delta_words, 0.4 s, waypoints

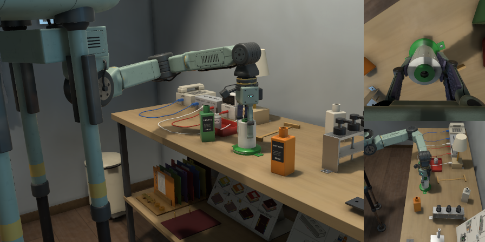R 194 345 1175, 0 100 0, -12 0 99, 56. Camera 1166, -1 25 97, 100 5 0

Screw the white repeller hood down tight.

R cw 33 open 12
